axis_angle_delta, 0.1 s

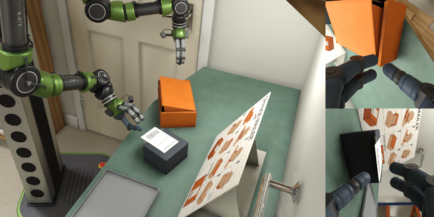R 377 -203 83, 74 -67 -7, 5 -5 100, 26, tips 0 -22 146, 12 21 147, -12 21 147. L 545 152 142, 4 -67 -74, -4 74 -67, 6, tips 0 13 145, 12 -11 147, -12 -11 147. Base. Camera 437 -1145 908, 2 78 -62, 100 -1 2

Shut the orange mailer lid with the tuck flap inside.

right position: 0.0 0.0 0.0; thumb: 0.0 0.0 0.0; index: 0.0 0.0 0.0; middle: 0.0 0.0 0.0
left position: -1.6 -3.0 -0.2; rotation: -0.01 0.03 1.00 2.0; gripper: 0.7; thumb: 0.0 0.0 0.0; index: 0.0 0.0 0.0; middle: 0.0 0.0 0.0
base: 0.0 0.0 0.0
